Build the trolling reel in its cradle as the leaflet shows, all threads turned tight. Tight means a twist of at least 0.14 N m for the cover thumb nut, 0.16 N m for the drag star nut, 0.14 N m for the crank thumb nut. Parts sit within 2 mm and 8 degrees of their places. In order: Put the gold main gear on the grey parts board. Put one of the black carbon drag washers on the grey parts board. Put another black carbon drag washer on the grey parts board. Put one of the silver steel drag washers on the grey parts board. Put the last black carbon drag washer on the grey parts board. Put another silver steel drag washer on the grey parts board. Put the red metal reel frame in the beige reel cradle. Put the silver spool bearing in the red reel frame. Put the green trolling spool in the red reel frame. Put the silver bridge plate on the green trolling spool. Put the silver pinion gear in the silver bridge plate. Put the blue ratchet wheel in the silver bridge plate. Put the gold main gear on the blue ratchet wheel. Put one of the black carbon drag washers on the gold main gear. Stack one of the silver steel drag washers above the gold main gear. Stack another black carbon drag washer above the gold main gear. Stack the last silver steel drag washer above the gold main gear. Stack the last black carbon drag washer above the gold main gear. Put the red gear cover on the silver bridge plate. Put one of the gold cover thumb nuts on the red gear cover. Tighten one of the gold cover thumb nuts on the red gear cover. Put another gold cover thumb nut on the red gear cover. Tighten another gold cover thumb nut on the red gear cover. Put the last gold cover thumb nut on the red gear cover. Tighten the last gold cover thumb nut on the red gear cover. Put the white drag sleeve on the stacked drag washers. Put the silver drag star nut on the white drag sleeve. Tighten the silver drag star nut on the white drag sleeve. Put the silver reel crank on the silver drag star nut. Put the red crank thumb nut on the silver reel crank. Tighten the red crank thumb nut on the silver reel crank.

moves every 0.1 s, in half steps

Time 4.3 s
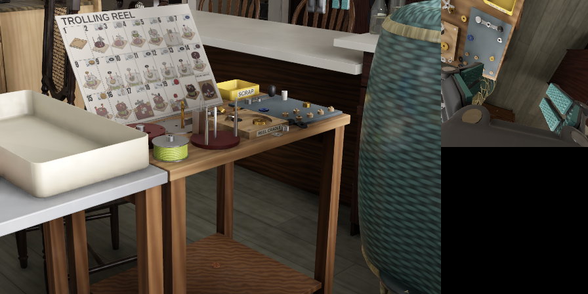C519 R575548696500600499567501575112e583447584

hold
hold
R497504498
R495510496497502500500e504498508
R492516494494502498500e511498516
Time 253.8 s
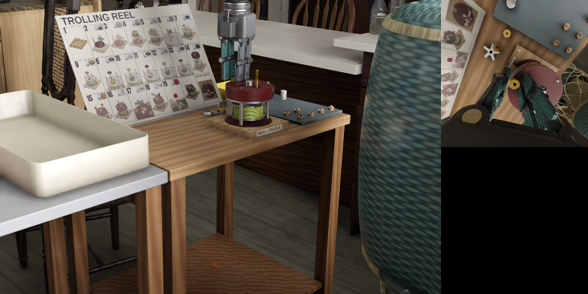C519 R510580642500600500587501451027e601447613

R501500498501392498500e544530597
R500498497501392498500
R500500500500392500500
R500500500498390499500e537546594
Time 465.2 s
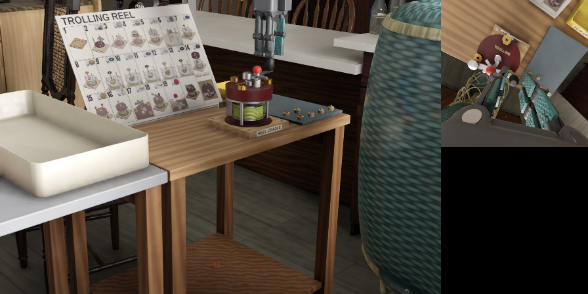C519 R530564639500600500560500580032e644474663

R502524497
R500526500
R498524499
R500514497e497508508
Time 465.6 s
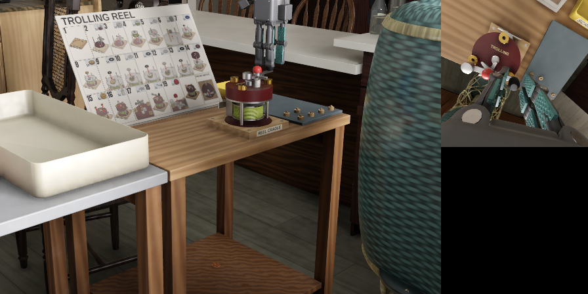C519 R531570639500600500562500579032e643475663

hold
R500500500
R500500500500500500482
hold
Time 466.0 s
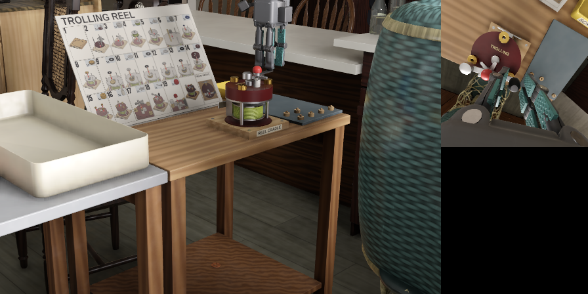C519 R531570639500600500562500579031e643476664

hold
hold
hold
R502500497500506500495
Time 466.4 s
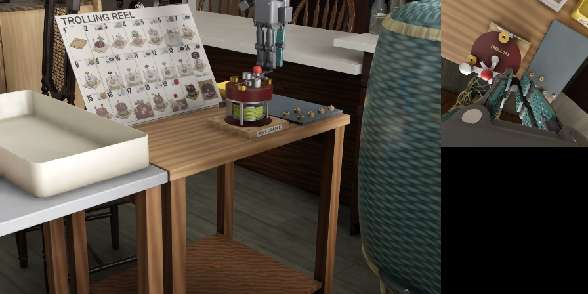C519 R531570639500600500562500578019e643476664

R504500495500514500500
R506500495500516500500
R505500494500514500500
R502500497500510500500
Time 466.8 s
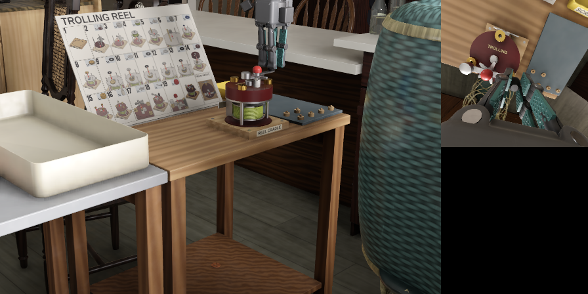C519 R532570638500600500570500571019e643474662

hold
hold
R500500500500500500510
R500500500500500500505
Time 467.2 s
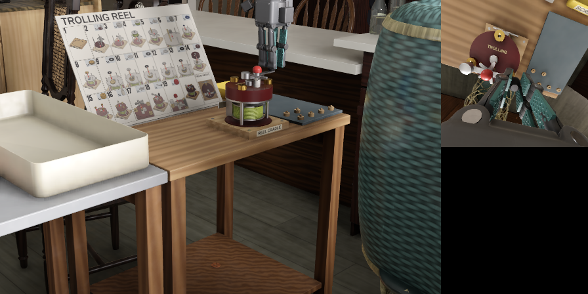C519 R532570638500600500571500571022e643473662

hold
hold
hold
hold
R498472499
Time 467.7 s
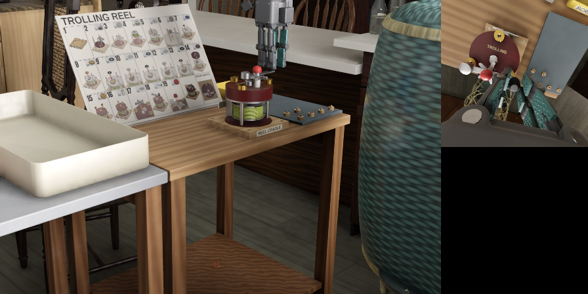C519 R532570638500600500571500571024e643473662

R498446496e514490491
R488446483502494501500e500488490
R472466471500486500500e474488491
R458494463500482500500e453490492
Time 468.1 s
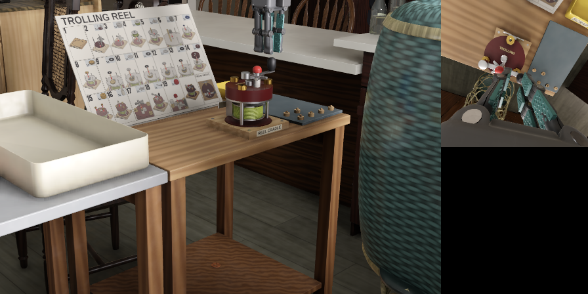C519 R528560634500600500566500575024e643471660

R458512460500482500500e445494496
R471520468500486500500e456498499
R482518481500490500500e472502501
R492512491
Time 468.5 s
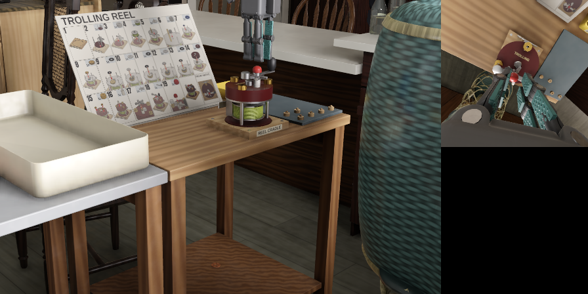C519 R522564628500600500559500581024e633470659

hold
hold
hold
hold
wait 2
